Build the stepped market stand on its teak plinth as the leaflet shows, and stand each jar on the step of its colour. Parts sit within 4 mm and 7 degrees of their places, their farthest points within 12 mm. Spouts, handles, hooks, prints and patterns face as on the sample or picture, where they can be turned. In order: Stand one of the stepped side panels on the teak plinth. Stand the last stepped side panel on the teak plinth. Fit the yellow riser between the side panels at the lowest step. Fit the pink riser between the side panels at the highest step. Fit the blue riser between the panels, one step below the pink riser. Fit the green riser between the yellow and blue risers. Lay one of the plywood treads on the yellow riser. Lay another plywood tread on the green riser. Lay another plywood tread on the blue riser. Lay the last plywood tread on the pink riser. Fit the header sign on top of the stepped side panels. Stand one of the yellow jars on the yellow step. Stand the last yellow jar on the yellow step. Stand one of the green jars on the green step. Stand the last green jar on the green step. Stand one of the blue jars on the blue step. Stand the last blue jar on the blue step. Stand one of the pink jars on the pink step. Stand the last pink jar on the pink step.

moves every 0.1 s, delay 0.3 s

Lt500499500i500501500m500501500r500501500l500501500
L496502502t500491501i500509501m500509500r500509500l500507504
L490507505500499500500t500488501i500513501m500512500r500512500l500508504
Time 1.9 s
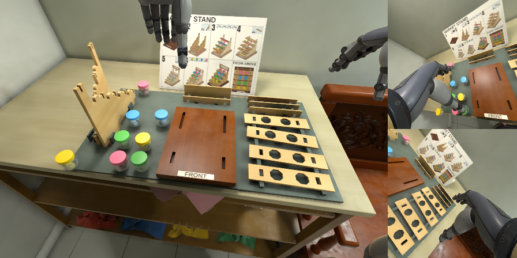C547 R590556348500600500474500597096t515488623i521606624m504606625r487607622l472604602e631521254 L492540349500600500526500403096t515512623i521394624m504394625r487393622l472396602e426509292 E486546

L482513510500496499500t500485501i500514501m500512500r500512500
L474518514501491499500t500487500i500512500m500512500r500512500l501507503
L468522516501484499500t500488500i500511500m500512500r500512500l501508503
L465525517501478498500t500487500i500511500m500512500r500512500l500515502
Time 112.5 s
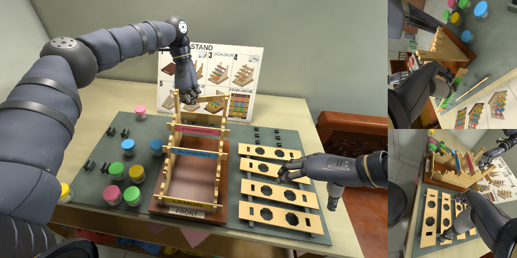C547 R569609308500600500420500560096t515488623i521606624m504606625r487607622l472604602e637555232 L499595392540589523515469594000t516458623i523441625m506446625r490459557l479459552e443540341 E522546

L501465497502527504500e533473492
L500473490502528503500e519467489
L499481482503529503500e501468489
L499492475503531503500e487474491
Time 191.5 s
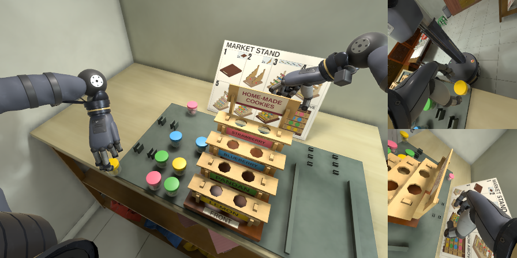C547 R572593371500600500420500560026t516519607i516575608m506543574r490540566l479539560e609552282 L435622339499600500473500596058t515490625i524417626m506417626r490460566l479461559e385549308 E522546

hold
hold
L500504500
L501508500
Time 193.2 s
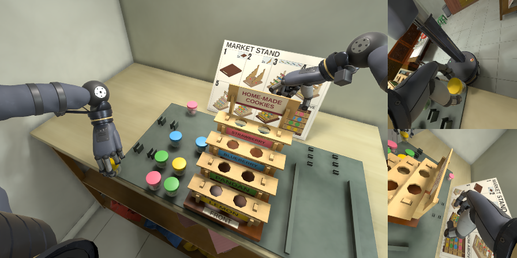C547 R572593371500600500420500560026t516519607i516575608m506543574r490540566l479539560e609552282 L435628339500600500473500596050t515486625i524420626m506421626r490460566l479461559e386551310 E522546

Lt500496500i500506500m500506500
Lt500501500i500506500m500501500
Li500506500m500501499
Lt500496499i500502499m500503498
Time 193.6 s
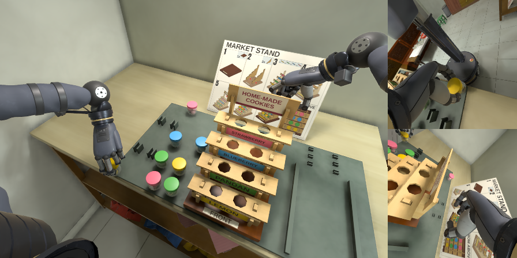C547 R572593371500600500420500560026t516519607i516575608m506543574r490540566l479539560e609552282 L435628339499600500473500596041t515483625i524425626m506427626r490460566l479461559e386551310 E522546

Lt501490498i500502499m500505498r500500499l500500499
L500499500t501490499r500500497l500500497
L500492500t501490499i499503499
L502483499i499504499m500505499r500500497l501500497
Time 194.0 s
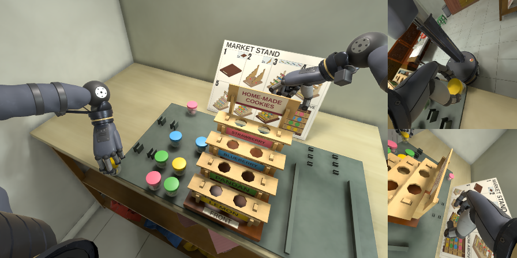C547 R572593371500600500420500560026t516519607i516575608m506543574r490540566l479539560e609552282 L435628339499600500473500596040t515483624i524428625m506428625r490460566l479461559e386551310 E522546

L509475497500498500500t500490499r500500497
L518470495500496500500l500499498
L530470491500494500500m500506499r500500497l500500498
L540473489499491500500i500505500l500500498e506490507
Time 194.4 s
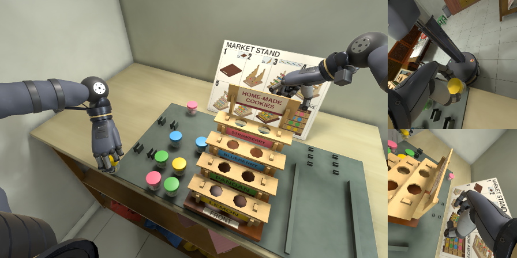C547 R572593371500600500420500560026t516519607i516575608m506543574r490540566l479539560e609552282 L436622339499600500472500596039t516482624i524428625m506428625r490460562l479460555e385550308 E522546

L545477487499489500500r500499497l500499498
L547481486499487500500t500488498i500505499m500506498l500499498
L548485486500487499500t500487498i499506499m500507498
L548487486500486499500r499499498l500499499
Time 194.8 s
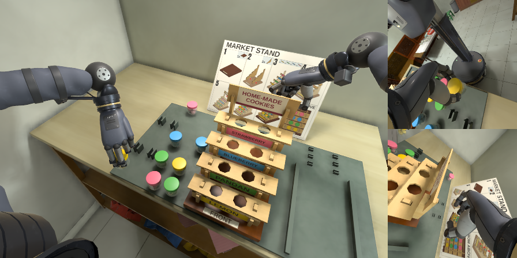C547 R572593371500600500420500560026t516519607i516575608m506543574r490540566l479539560e609552282 L452610335499600500460500592039t515482625i524428626m506429626r491460559l479460553e387547311 E522546

L549489485500486500500i499505499l500499499e515490515
L549490485500486500500e520487517
L549491485500486499500e522487517
L550493485500486499500e525487518
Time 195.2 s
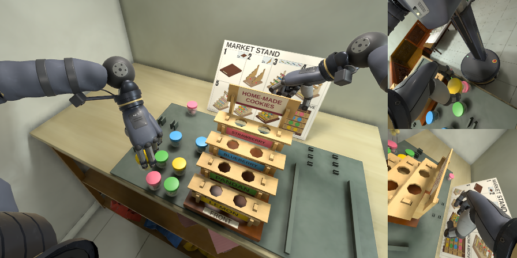C547 R572593371500600500420500560026t516519607i516575608m506543574r490540566l479539560e609552282 L473604329499600499443500582039t515482625i524428626m506429626r490458556l478458551e393543317 E522546

L550495485501487499500
L550497485501488499500
L549500485501489499500
L547504485501490500500
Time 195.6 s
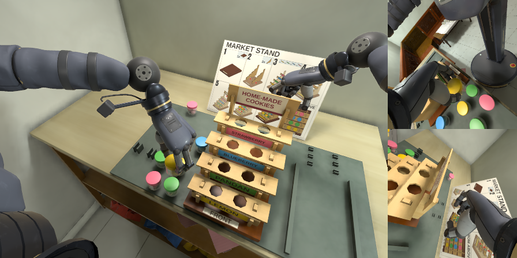C547 R572593371500600500420500560026t516519607i516575608m506543574r490540566l479539560e609552282 L496601322498600500426499567039t515482625i524428625m506429626r490458556l478458551e404537326 E522546

L538510488500493500500
L528515492500496499500
L515517496
L505515499
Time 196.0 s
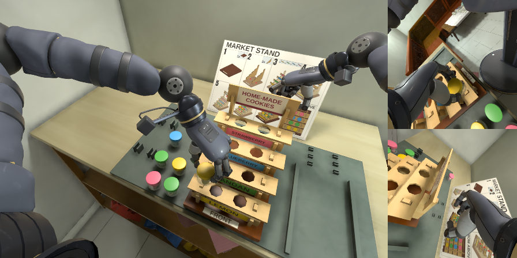C547 R572593371500600500420500560026t516519607i516575608m506543574r490540566l479539560e608552282 L514603316498600500418498558039t515482625i524428625m506429626r490458556l478458551e420532333 E522546

L500509500
hold
hold
hold
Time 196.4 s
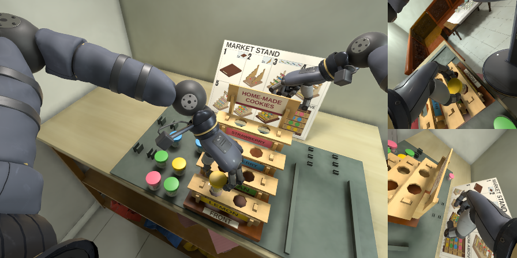C547 R572593371500600500420500560026t516519607i516575608m506543574r490540566l479539560e609552282 L517609315498600500418499557039t515482625i524428625m506429626r490458556l478458551e425534336 E522546

L501501500
L501503500501500499500
L500505500
L500504499
L500504499501500500500
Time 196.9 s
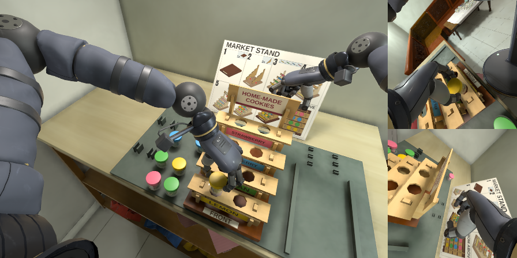C547 R572593371500600500420500560026t516519607i516575608m506543574r490540566l479539560e609552282 L517609315499600500418499557039t515482625i524428625m506429626r490458556l478458551e425534336 E522546

L500504500
L500505500
L500505500
L500505500
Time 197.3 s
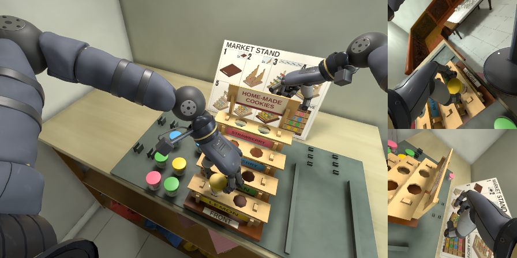C547 R572593371500600500420500560026t516519607i516575608m506543574r490540566l479539560e609552282 L517611315499600502418499557039t515482625i524428625m506429626r490458556l478458551e426534336 E522546

L500505500
L500505500
hold
hold
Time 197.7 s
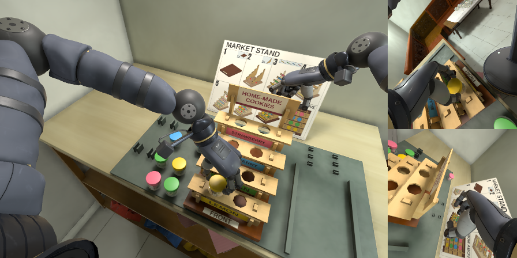C547 R572593371500600500420500560026t516519607i516575608m506543574r490540566l479539560e609552282 L517613315499600502418499557039t515482625i524428625m506429626r490458556l478458551e426535336 E522546

hold
Lt500492499i500503500m500504499r500499500
L501499500t500499500i500501500m500501500r500499500
Lt500501500i500499500m500499500r500501500
Lt500502500i500498500m500498500r500501500
Lt500503500i500496500m500496500
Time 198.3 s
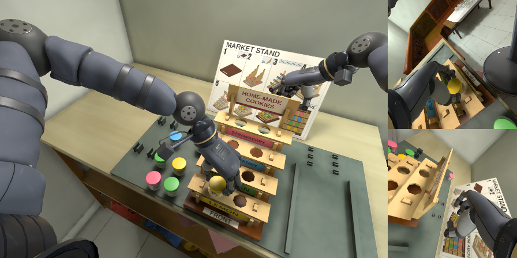C547 R572593371500600500420500560026t516519607i516575608m506543574r490540566l479539560e609552282 L517614315499600502418499557040t515483625i524428626m506428626r490458556l478458551e426536336 E522546

Lt500506500i500493500m500492500r500500501l500501501
Lt500504500r500501502
Lt500501500r500501506l501502505
Lt500498500r500501504l501501504
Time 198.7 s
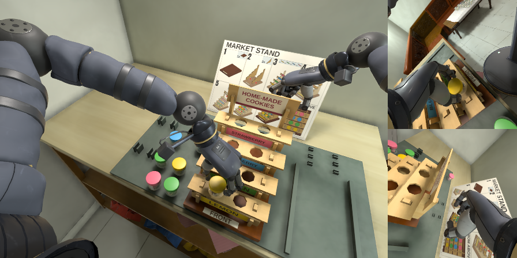C547 R572593371500600500420500560026t516519607i516575608m506543574r490540566l479539560e609552282 L517614315499600502418499557051t515488625i524422626m506422626r490459557l478459551e427536336 E522546

L500496500t500501500i500497500m500497500
L500488500r500499504l501501503
L497481502r500500504
L492479504r500499503
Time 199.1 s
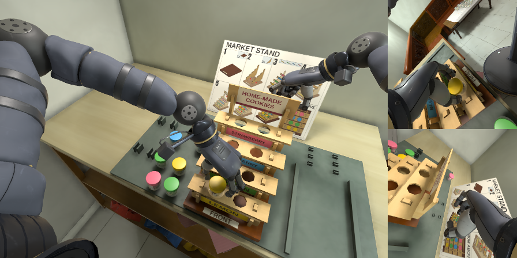C547 R572593371500600500420500560026t516519607i516575608m506543574r490540566l479539560e609552282 L517613315499600502418499557054t515488625i524419626m506419626r490460561l479460555e426535336 E522546

L483480511500499500500r500500502l500500502e478493490
L473483519499497500500
L466489526497490498500
L462497530493482497500
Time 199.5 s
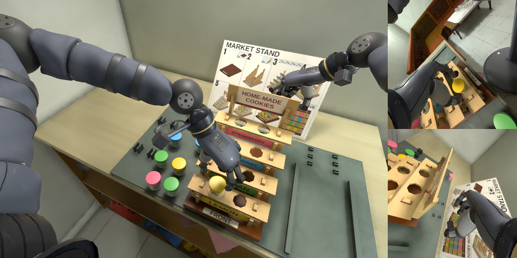C547 R572593371500600500420500560026t516519607i516575608m506543574r490540566l479539560e608552282 L514605318500600502418499557057t515489625i524417626m506417626r490459565l479461558e420532334 E522546

L463504531493476497500
L466510531496473498500
L474516528500474500500
L482523523503476503500
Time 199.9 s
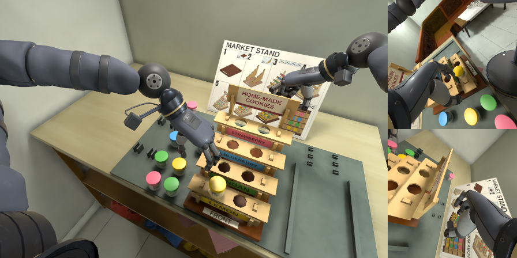C547 R572593371500600500420500560026t516519607i516575608m506543574r490540566l479539560e609552282 L499603330504600495407506535057t515489625i524417626m506417626r490460566l479461559e401538324 E522546

L489528516504480505500e494508495
L496530508503485505500e498511501
L500527502502490503500e502511504
L501520500502495502500e502507504
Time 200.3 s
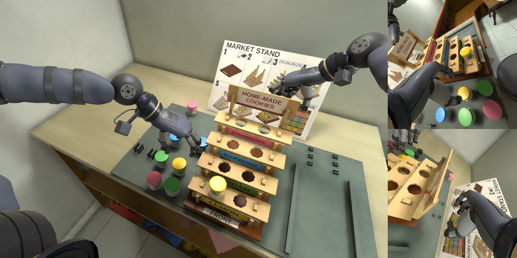C547 R572593371500600500420500560026t516519607i516575608m506543574r490540566l479539560e609552282 L489614340502600498400502498057t515489625i524417626m506417626r490460566l479461559e393542317 E522546

L500513499e501507502
hold
L500501500
hold
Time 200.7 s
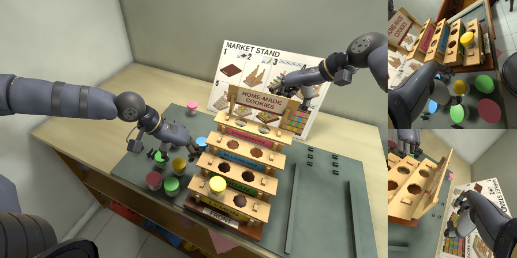C547 R572593371500600500420500560026t516519607i516575608m506543574r490540566l479539560e609552282 L489622340499600500400499491057t515489625i524417626m506417626r490460566l479461559e394546319 E522546

hold
L500504500
L500508500
L499511499499500499500
L499511499
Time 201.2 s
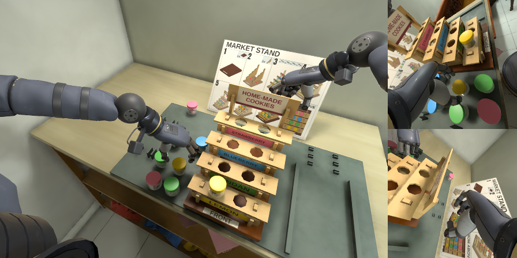C547 R572593371500600500420500560026t516519607i516575608m506543574r490540566l479539560e609552282 L489622341499600500400499491057t515489625i524417626m506417626r490460566l479461559e394546319 E522546

L500509500500500500500
L500507500
hold
L500501500
